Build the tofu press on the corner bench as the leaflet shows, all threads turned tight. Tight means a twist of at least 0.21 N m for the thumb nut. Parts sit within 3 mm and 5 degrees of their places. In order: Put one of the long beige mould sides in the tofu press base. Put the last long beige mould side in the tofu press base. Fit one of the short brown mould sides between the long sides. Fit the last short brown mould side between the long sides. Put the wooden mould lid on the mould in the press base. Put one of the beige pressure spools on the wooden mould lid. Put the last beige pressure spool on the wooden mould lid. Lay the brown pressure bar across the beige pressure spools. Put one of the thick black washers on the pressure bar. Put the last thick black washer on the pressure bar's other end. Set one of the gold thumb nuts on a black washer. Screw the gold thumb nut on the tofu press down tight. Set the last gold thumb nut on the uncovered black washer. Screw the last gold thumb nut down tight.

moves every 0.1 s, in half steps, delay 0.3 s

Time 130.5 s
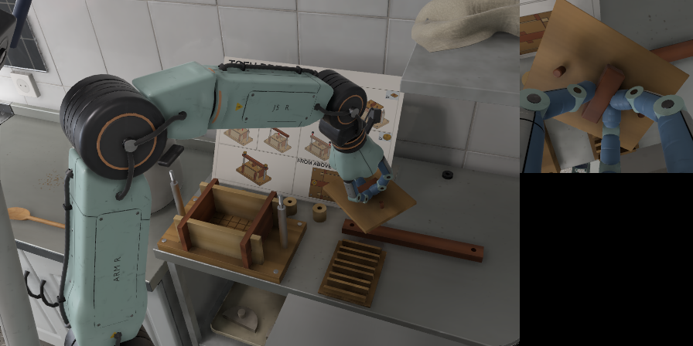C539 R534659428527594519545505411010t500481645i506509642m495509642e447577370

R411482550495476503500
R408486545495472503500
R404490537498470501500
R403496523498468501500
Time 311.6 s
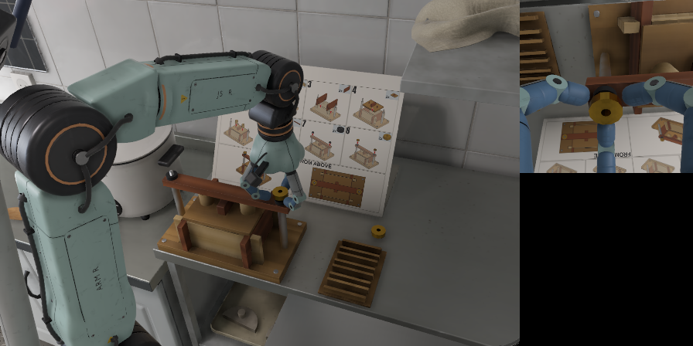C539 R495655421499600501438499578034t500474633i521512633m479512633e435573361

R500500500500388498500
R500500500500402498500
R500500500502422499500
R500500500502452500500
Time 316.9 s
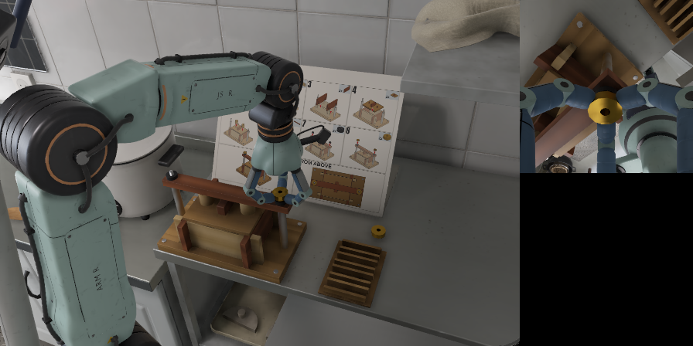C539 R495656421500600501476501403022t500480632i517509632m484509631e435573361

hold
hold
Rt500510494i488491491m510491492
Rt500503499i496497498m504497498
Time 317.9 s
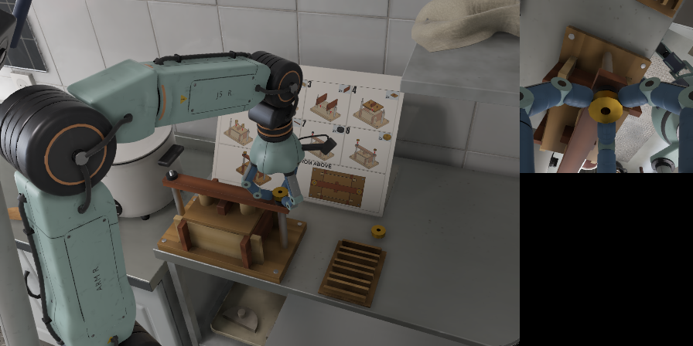C539 R495656421500600501447501415027t500478633i519510633m482511632e435573360

R500500500500496500500i501501500
R500500500500480500500
R500500500500456500500m499501500
R500500500500430500500
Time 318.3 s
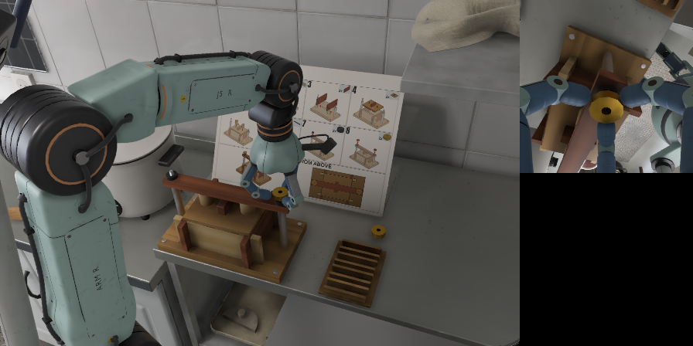C539 R495656421500600501448501415032t500475632i520511632m479512632e435573360

R500500500500410498500
R500500500500400498500
R500500500500398498500
R500500500500398498500
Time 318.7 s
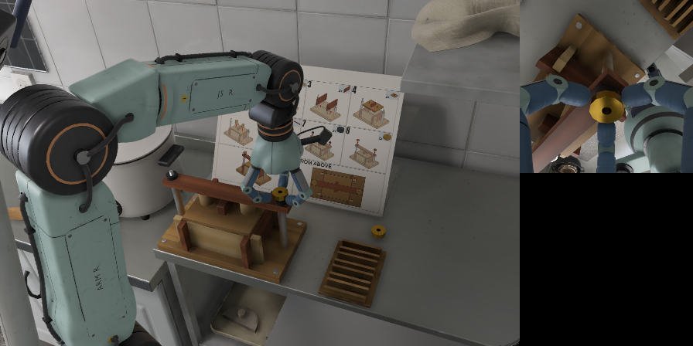C539 R495656421499600501484500401033t500475632i521512632m479512632e435573361

R500500498500398498500
R500500498502398500500
R500500500502398500500
R500500500500398498500
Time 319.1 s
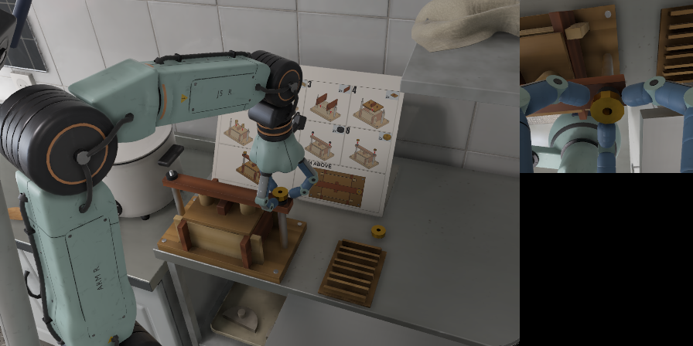C539 R495656421500600500557500418033t500475633i521512632m479513632e435573361

R500500500500406498500
R500500500500442500500
R500500500500480500500
hold
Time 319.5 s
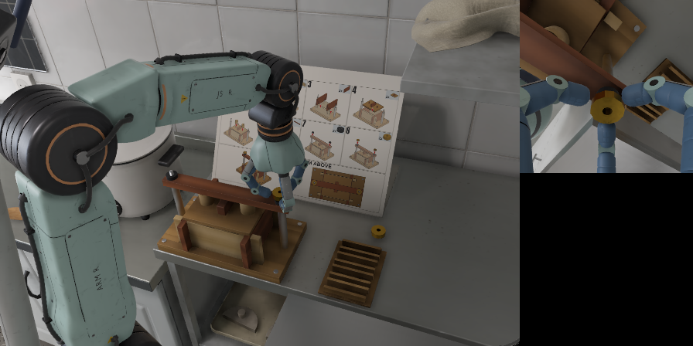C539 R495656421500600500598501480033t500475632i521512632m479513632e435573361

R500500500500500500500
hold
Rt500506500i496498500m505497500
Rm508495500
Rm504498500
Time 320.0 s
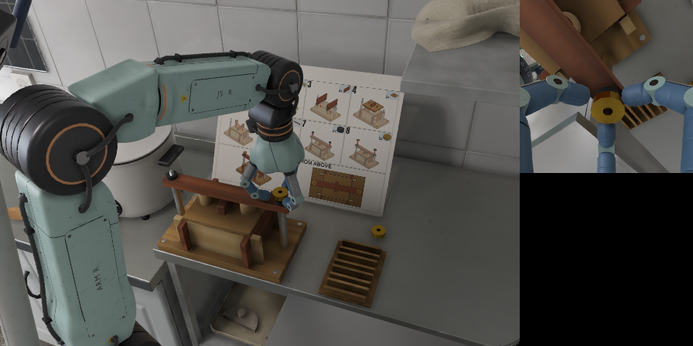C539 R495656421499600500600501497033t500475632i521512632m479513632e435573361

Rt500499500i500500501m499500500
Rt500504497i492495495m507496495
Rt500511492i484491488m516491488
R500500500500504500500i484491488
R500500500500522500500t500509495i486492491m514493491
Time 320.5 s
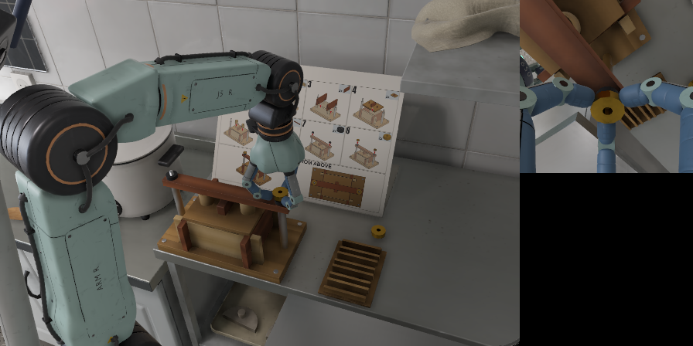C539 R495655421499600500600501497026t500479633i519511633m482511633e435573361

R500498502500544500500
R500498502500558500500
R500498500500562500500i486493491
R500498500500564502500t500510494i484492489m515492490
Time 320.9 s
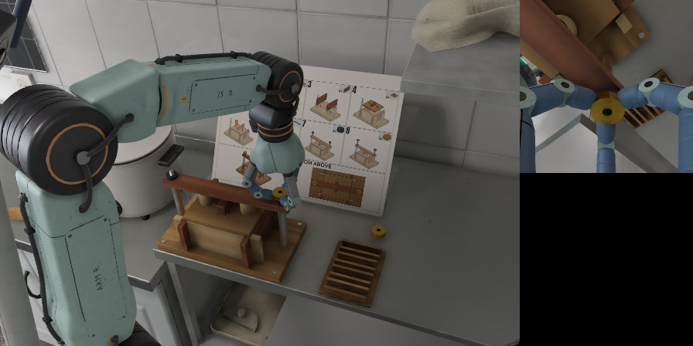C539 R495656421499600500599501485022t500481631i518509631m484509631e435573361

R500498500500562502500t500509494i486493490m513493491
R500498500500564500500
R500498500498564500500t500509495
R500498500498564501500
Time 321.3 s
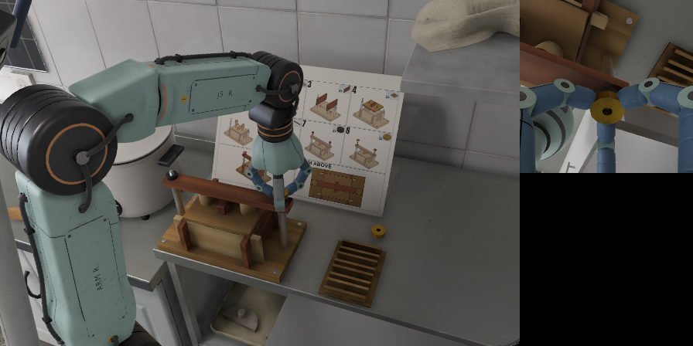C539 R495656421499600501582501443022t500481631i518509631m484509631e435573361

R500498500500562502500
R500498500500564500500
R500498500500564500500
R500498500500564500500
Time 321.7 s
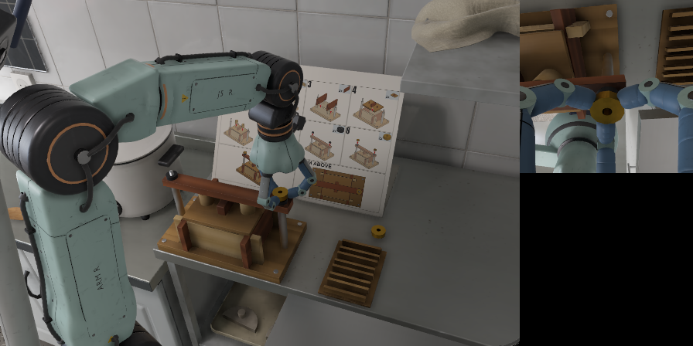C539 R495656421499600500546500411022t500481631i518509631m484509631e435573361

R500498498500564502500
R500498498500564502500
R500500500500564502500t500510494i485492490m514493490
R500498498498560500500t500511493i483491488m516492488
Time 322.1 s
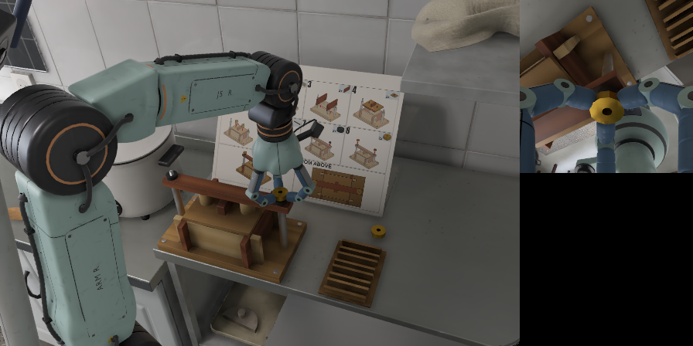C539 R495656421500600501500501400022t500481631i518509631m484509631e435573361

R500498498498552500500i484492489m515493489
R500498498500532500500t500510494i485492490m515493490
R500498498t500511493i483491488m516492488
Rt500513492i482490486m518491486
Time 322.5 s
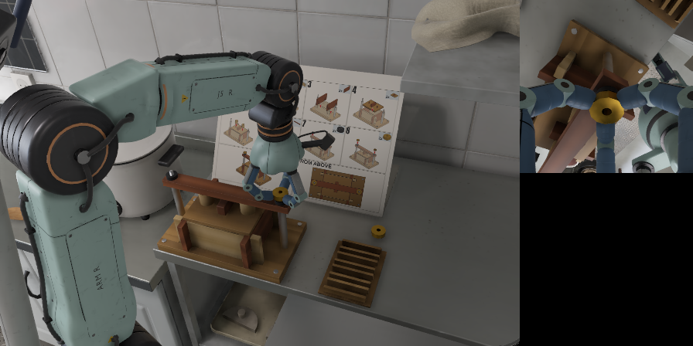C539 R495656421500600500456500410022t500481631i517509631m484509631e435573361

Rt500513491i481490485m519491485
Rt500510494i485492490m515493490
Rt500503498i494497497m505497497
Rt500499500i501500500m499500500
Rt500497500i502501500m497502500
Rt500497500i503502500m497502500
hold
Ri501501500
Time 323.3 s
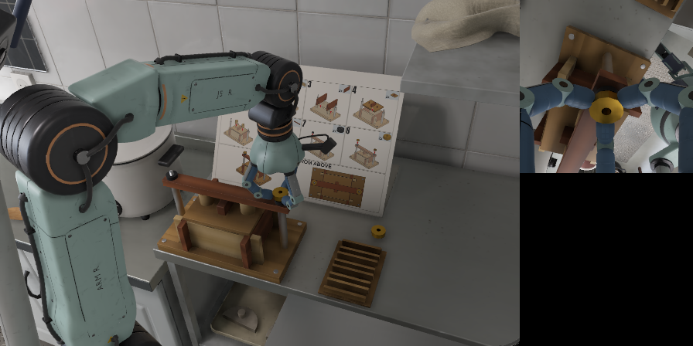C539 R495656421500600500448500415025t500479632i518510632m482509632e435573361

hold
R500500500500496500500
R500500500500480500500t500499500m499501500
R500500500500456500500t500499501i501501501
R500500502500430500500m499502501
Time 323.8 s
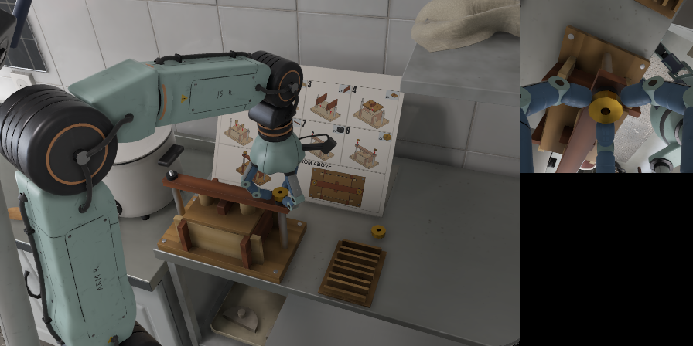C539 R495656421500600500448500415030t500477632i521511632m480511632e435573361

R500500502500410498500t500499501
R500500500502400499500
R500500498502398500500
R500500500500398498500
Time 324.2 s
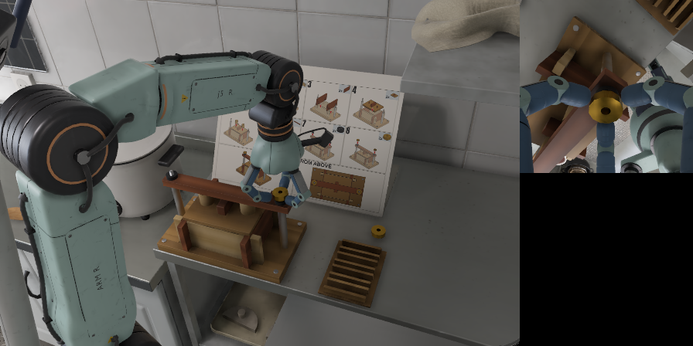C539 R495656421499600500477500403032t500476632i521512632m479512632e435573361

R500500500500400498500
R500500500500398498500
R500500500500398498500
R500500500500398500500
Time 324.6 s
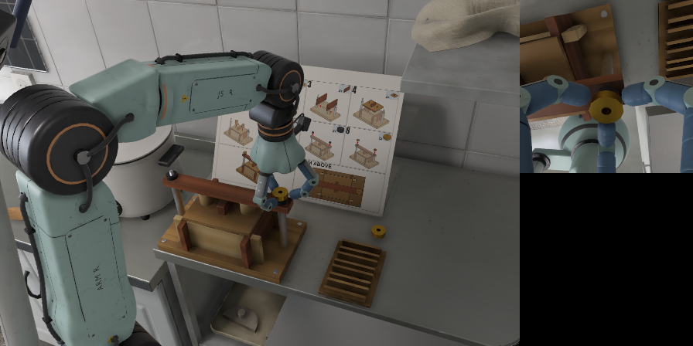C539 R495656421499600500549501413033t500475633i521512632m479513633e435573361

R500500500500406500500
R500500500502442500500
R500500500502478500500
R500500500500496500500
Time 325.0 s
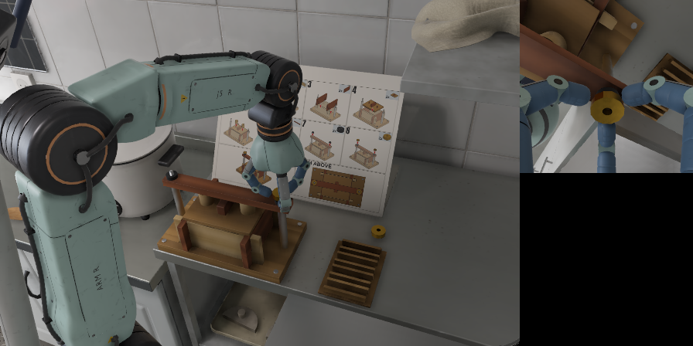C539 R495656421500600500596500472033t500475633i521512632m479513633e435573361

hold
Rt500506500i496498500m504497500
hold
Ri496498500m504497500
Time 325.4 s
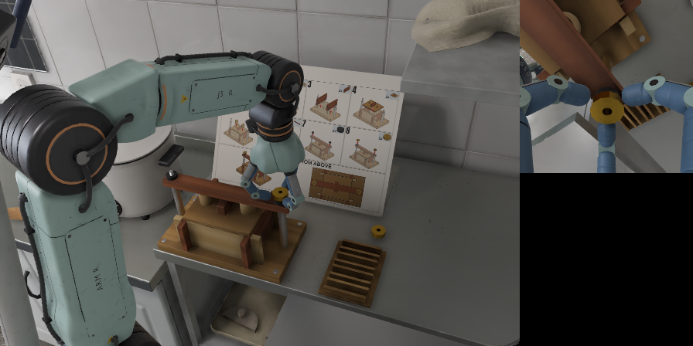C539 R495656421499600501600501498033t500475633i521512632m479513633e435573361

Rt500499500i499500500m505497500
Rt500502498i495497497m505497497
Rt500509494i487493491m513493491
Rt500512493i484491489m515492488
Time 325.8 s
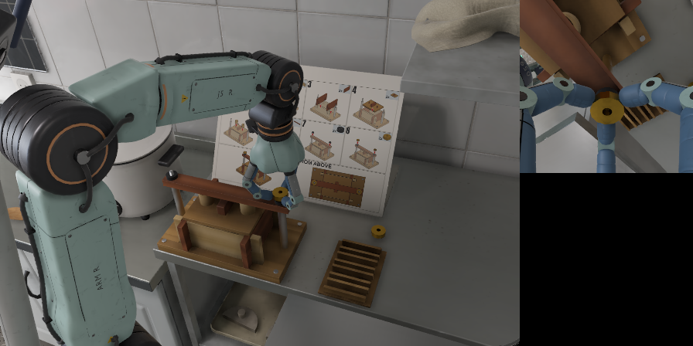C539 R495656421499600500600501498026t500479633i519511633m482510634e435573361

Rt500510494
R500500500500504500500
R500498500500524500500m514492490
R500498500500544500500
R500498500500556500500
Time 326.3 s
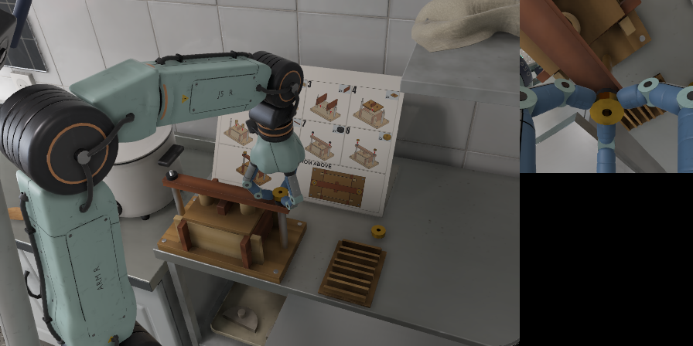C539 R495656421499600500600501497022t500481632i517509632m483510632e435573361

R500498500500562502500
R500498500500564502500
R500498500498564500500
R500498500498564500500
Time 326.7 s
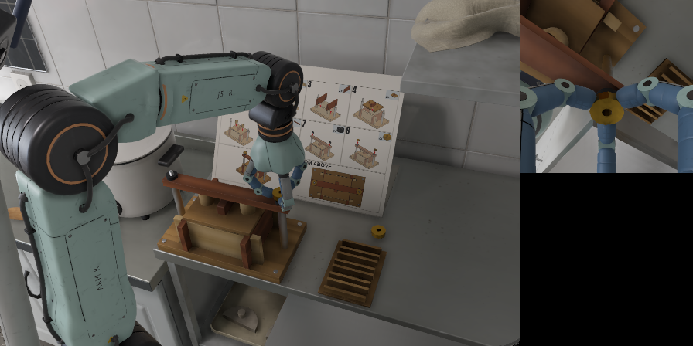C539 R495656421499600501594501465022t500481632i518509632m484510632e435573361

R500500500500564502500
R500500500500564502500i484495490m513490489
R500498500500564500500
R500498500500566500500t500511493i481494488m515488487
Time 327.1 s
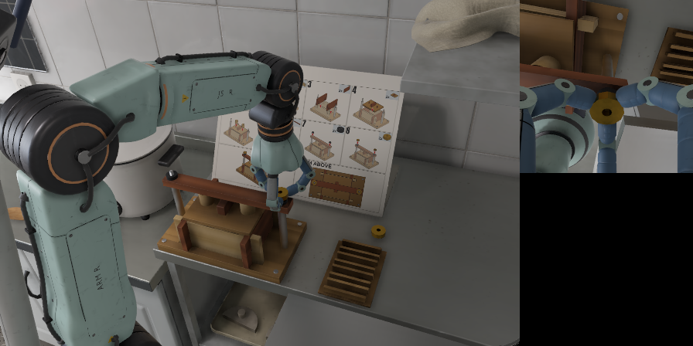C539 R495656421499600500566501425022t500481632i518508632m484510632e435573361

R498498500500566502500t500513492i480493486m517487485
R498498500500566502500t500513491i478493485m518486484
R500498500498562500500m517485484
R500498500498548500500i477496485
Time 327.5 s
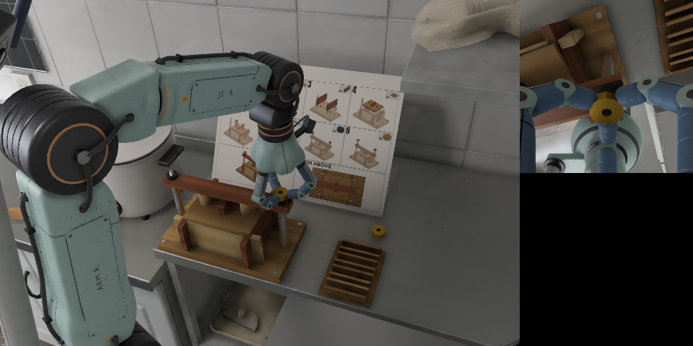C539 R495656421499600501524501403022t500481631i518507631m484511632e435573361

R498498500500532500500m515482485
R500500500500500500500i476498486
hold
Ri476499485m514481484
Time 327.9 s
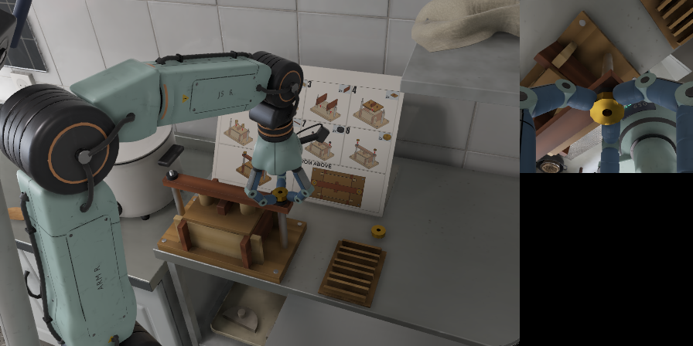C539 R495656421499600500485500401022t500482631i519504631m486513631e435573361

hold
Ri475499485m515480484
Rt500512493i476498486m515482485
Rt500506497i489497495m509492494
Rt500499500i500499500m501500500
Rt500498500i502501500m498501500
Rt500496500i503503500m496501500
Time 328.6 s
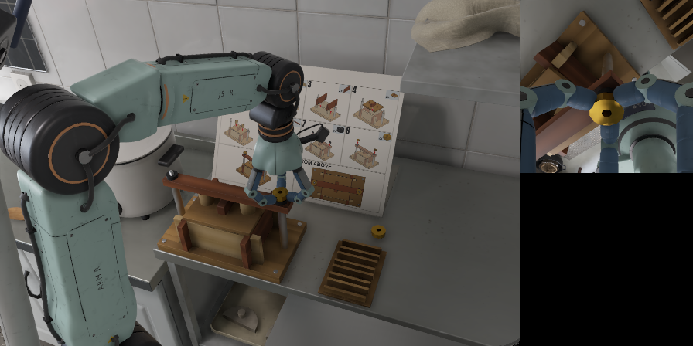C539 R495656421499600500489500401022t500482631i519505631m485512631e435573361

Rt500491501i505507500m491502500
Rt500490501i506508501m490502500
Rt500494501i503507501m493501501
hold
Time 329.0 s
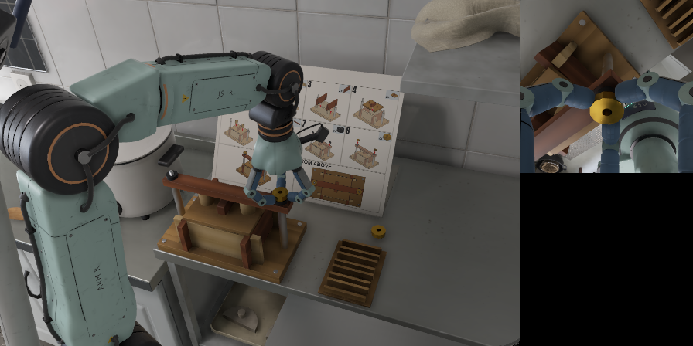C539 R495656421499600500488500401027t500479632i522505631m484514632e435573361

R500486500m499499500
R500464500i499501500m500499500
R504460499502492499500
R510472501503484495500
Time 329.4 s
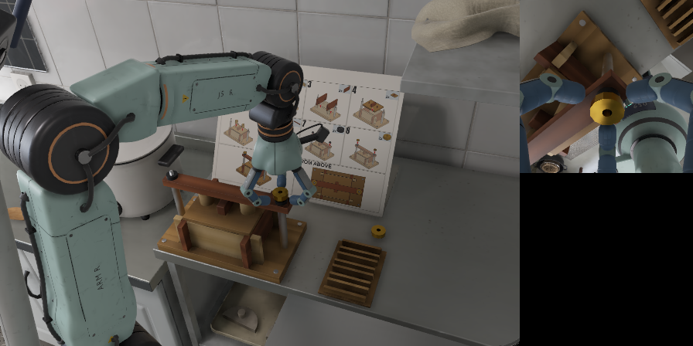C539 R495656421499600500488500401043t500470633i526514632m475515633e435573361

R516484502506476491500
R520490503507470489500
R522494502507468487500
R522498502507466487500
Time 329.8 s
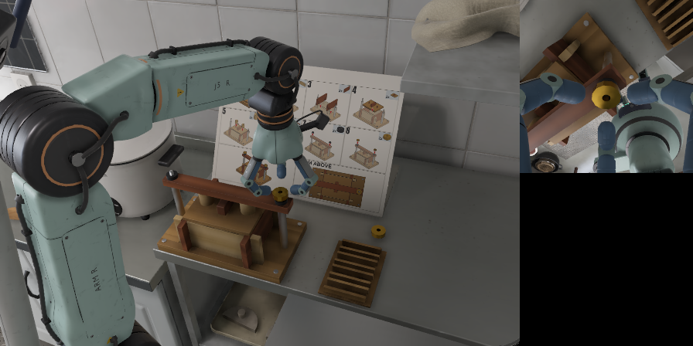C539 R496649421501600502494502400042t500471633i525515632m475515633e434573360

R522500504505466487500
R524500504504466484500
R524502502504466484500
R522502502503464486500
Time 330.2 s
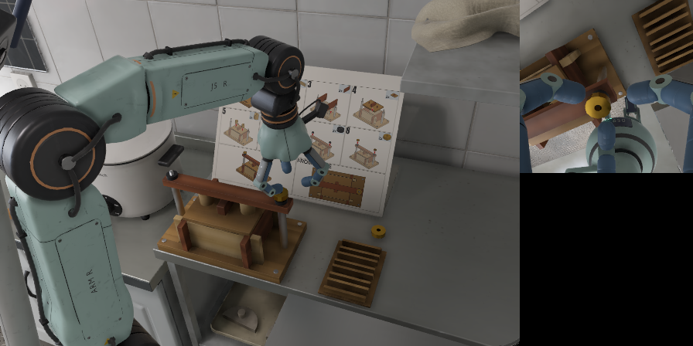C539 R501648422508599508518507402042t500471633i525515632m475515633e432573358

R522504504502466486500
R522506504500466485500
R522506502500466485500
R522506502500466485500
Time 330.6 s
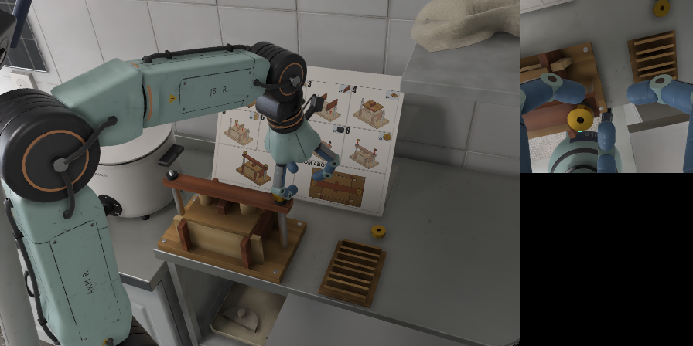C539 R506648423515598514544506410042t500471633i525515632m475515633e431573358

R522508504498466485500
R522510504497466487500
R522510504495466486500
R522510504495466486500
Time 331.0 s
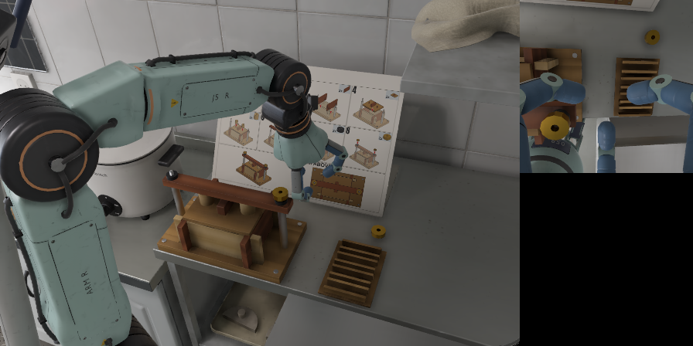C539 R511649423521596519565500424042t500471633i525515632m475515633e431573358

R522512504493464488500
R522514504493466488500
R521514505493466488500
R520514503490466489500
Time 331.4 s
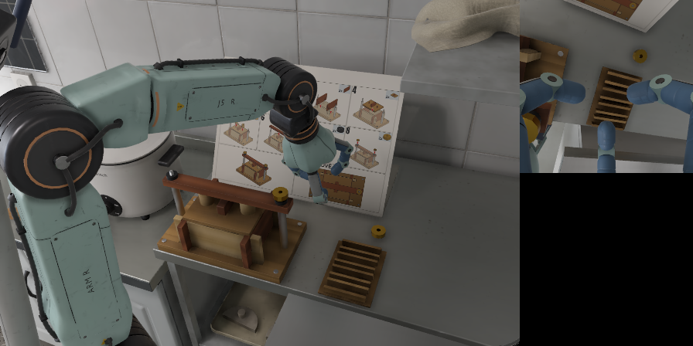C539 R516651424525594522582491444042t500471633i525515632m475515633e432573360

R520514503490466489500
R519516505490466491500
R517518504490466491500
R518518503488466491500
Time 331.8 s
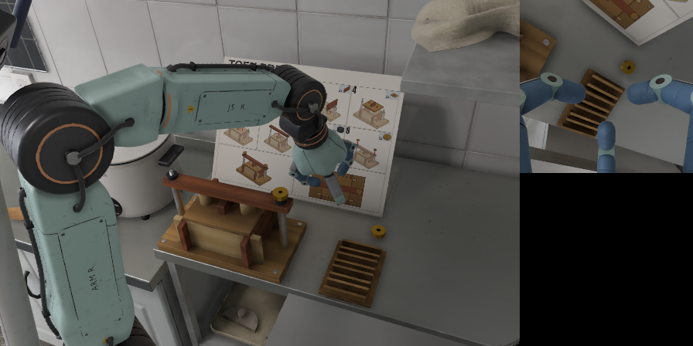C539 R520654425527594523593481468042t500471633i525515632m475515633e435574362

R512514501491476494500
R506506501497488497500
hold
hold
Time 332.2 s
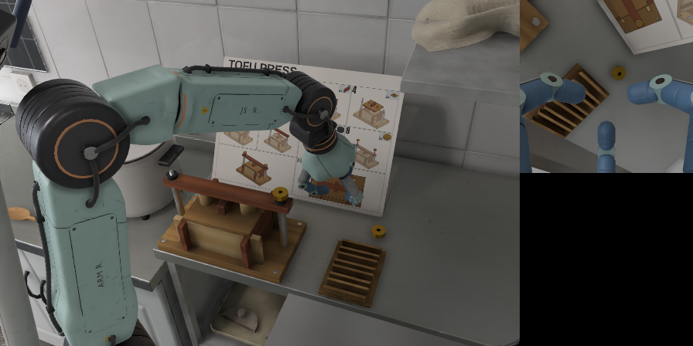C539 R524658426527594522596473495042t500471633i525515632m475515633e439574365

R508508500494486499500
R514518502489472495500
R517522504487466493500
R517520504487466493500
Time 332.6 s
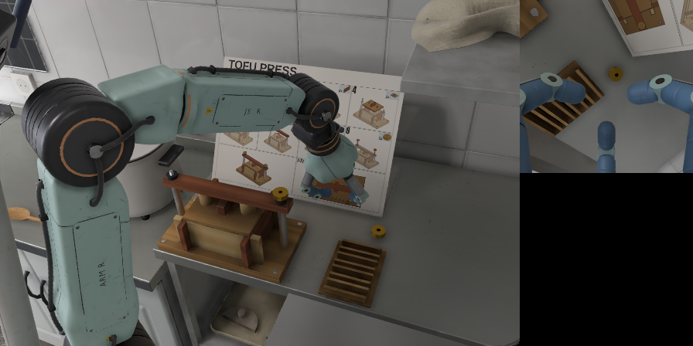C539 R525659426527594522596472501042t500471633i525515632m475515633e439574365

R516520502487466493500
R516520502487464495500
R514520503489464495500
R514520503489466493500
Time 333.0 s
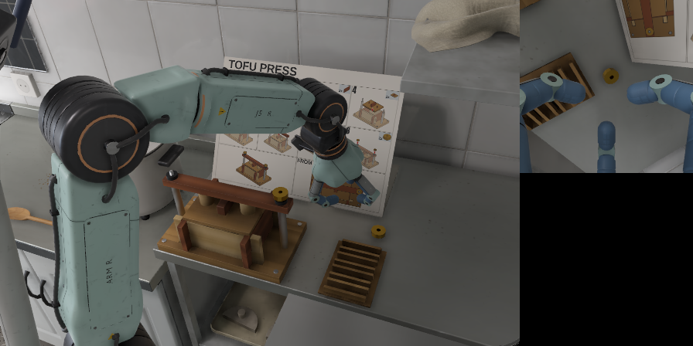C539 R529663427526594520592469525042t500471633i525515632m475515633e444576368

R514522502489466493500
R514522502489464493500
R514520502489464495500
R514520502489466495500
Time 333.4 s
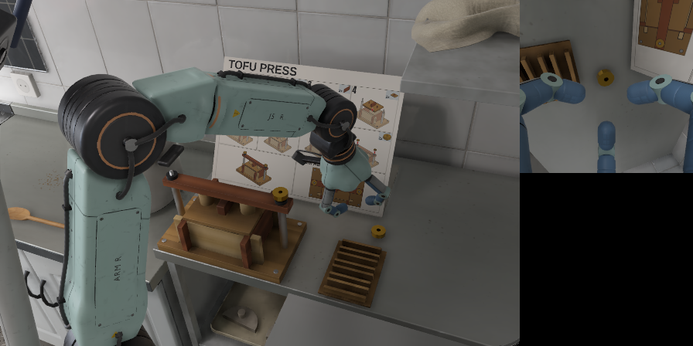C539 R532667427525595519580469551042t500471633i525515632m475515633e448577371

R514520502489466495500
R512522501489466495500
R512520501488466497500
R514520502488464497500
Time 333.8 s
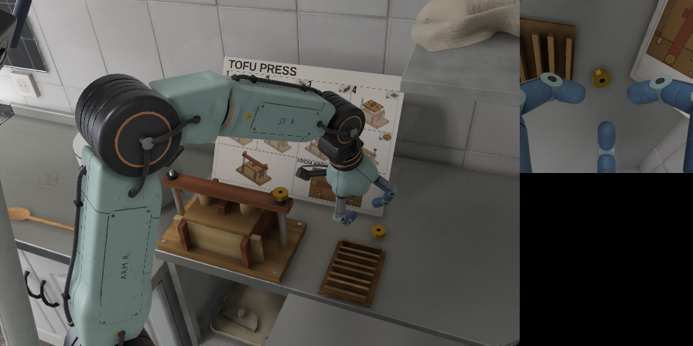C539 R535672428524595517562471573042t500471633i525515632m475515633e452579373

R514520502490464499500
R514520502489466501500
R514520502487466503500
R512520503487466503500
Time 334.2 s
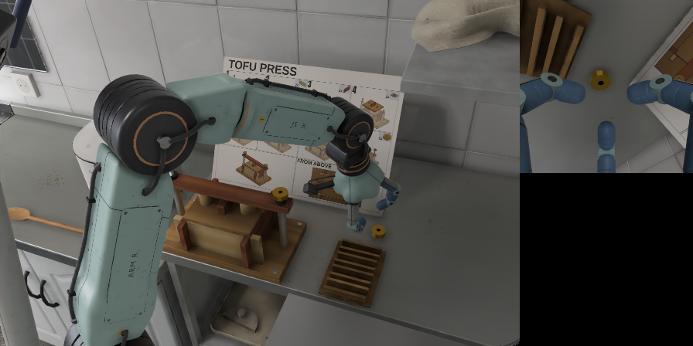C539 R538676428522596515540477589042t500471633i525515632m475515633e456581376

R512520503488466505500
R514518502487466509500
R514518502487468511500
R514518503487470511500
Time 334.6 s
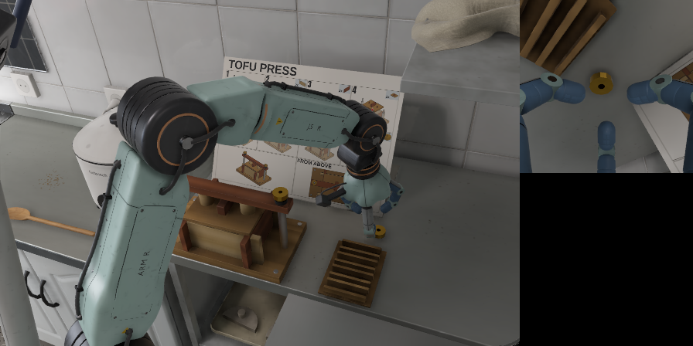C539 R540681428517598511516486598042t500471633i525515632m475515633e462584379

R510516502489474510500
R508512502491478510500
R506508501494484509500
R506506501497490505500
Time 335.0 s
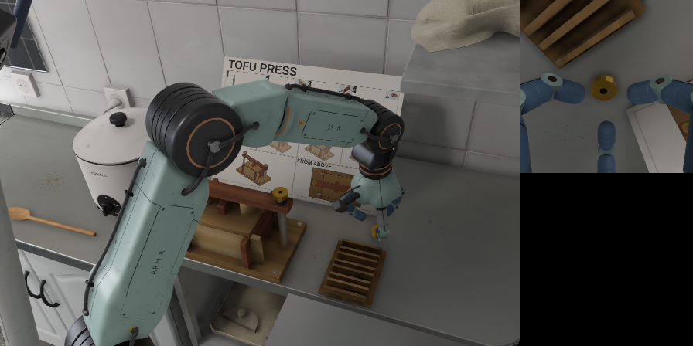C539 R543685428507600505492496600042t500471633i525515632m475515633e470589384

hold
hold
R500500500500500500500
hold
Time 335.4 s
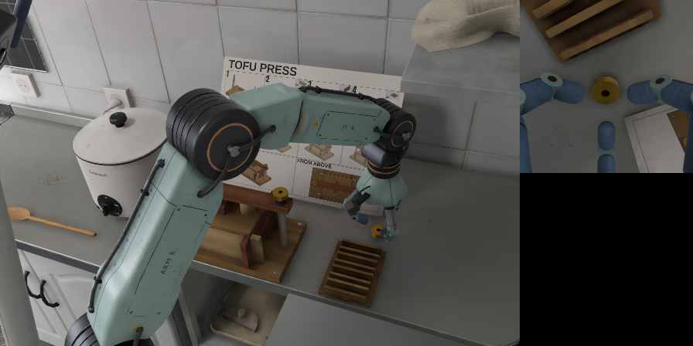C539 R544687429500600500479500598042t500471633i525515632m475515633e474593386

R500502500
R500516502
R500532502
R500534502
R498526500
R500514500500498500500
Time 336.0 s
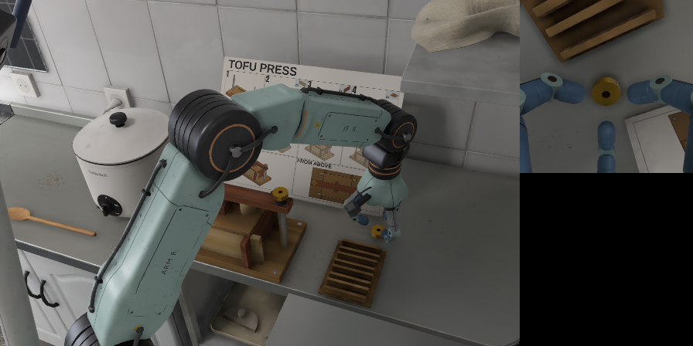C539 R544688429500600500479500598042t500471633i525515632m475515633e475594387

hold
R500500500
hold
Rt500507500i495497500m505497500
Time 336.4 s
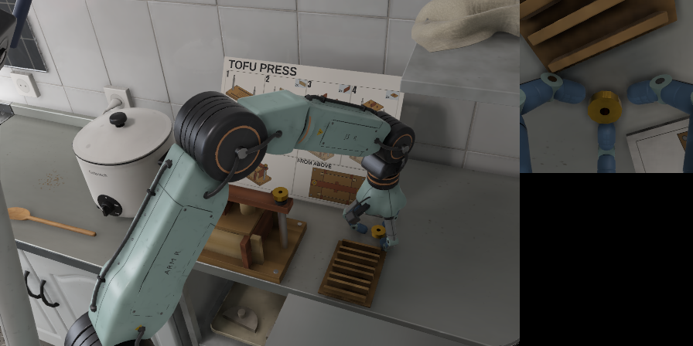C539 R544694429500600500478500598042t500471633i525515632m475515633e476595388

Rt500502500i499499500m501499500
Rt500503498i496498498m504498498
Rt500504498i494496497m506496497
Rm506496497
Rt500503502i498498502m503498502
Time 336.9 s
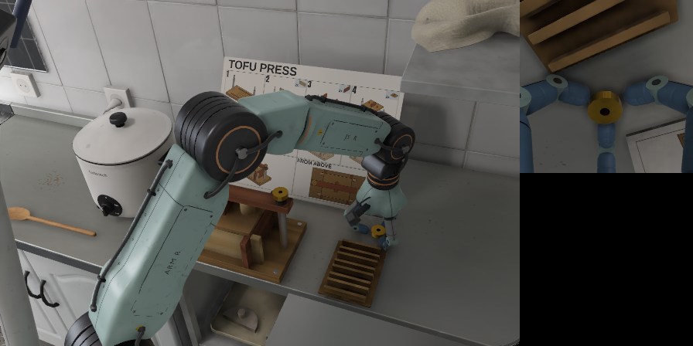C539 R544694429500600500478500598036t500474633i523513632m477513633e476595388

Rt500499502i498499503m502499503
Rt500499501i500500501m500500501
Rt500501498i497498497m503499497
Rt500503497i496498496m504498496
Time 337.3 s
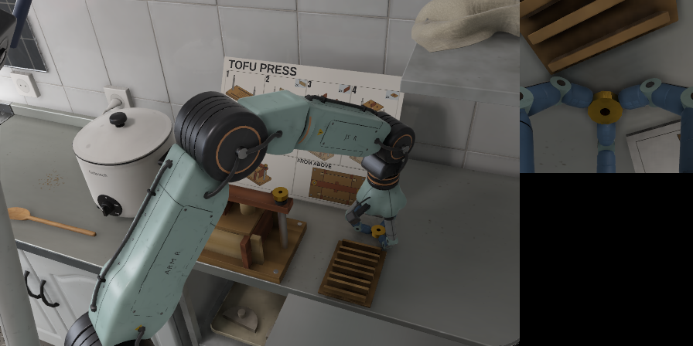C539 R544694429500600500478500598027t500478632i518510631m482510632e476595388

Rt500503498
R500494500t500505499i495497499m505497499
R500484500
R496464501500500498500
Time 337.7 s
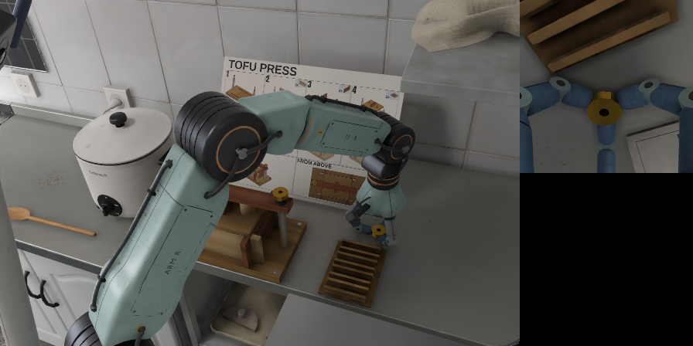C539 R544694429500600500478500598025t500478631i517510631m483510631e476595388

R489446501503498495500i495497497m505497497
R470430505509490490500
R453424507515484483500
R440430509516482477500
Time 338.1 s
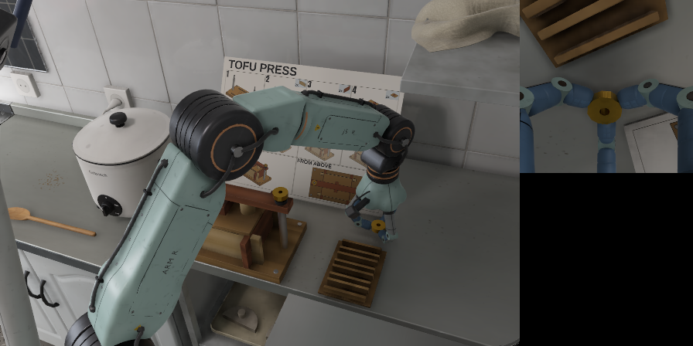C539 R544689429501600501478500598024t500478632i517510632m484510632e475594387

R431440511516480477500
R424448516516476479500
R419452519513474481500
R414456521508474484500
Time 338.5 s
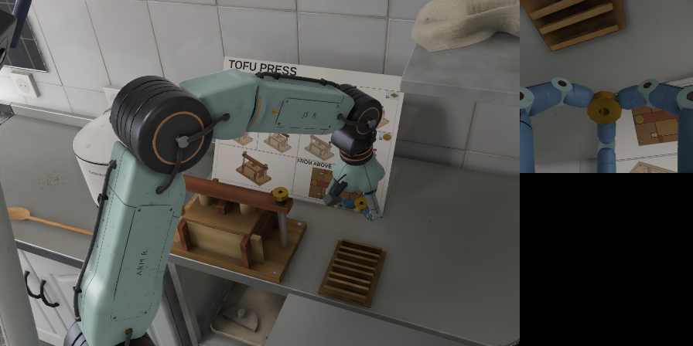C539 R533674431514598512466493594023t500478632i517510632m484510632e460583379

R411458525505472487500
R409462526501472494500
R406466528496472499500
R404472529493470502500
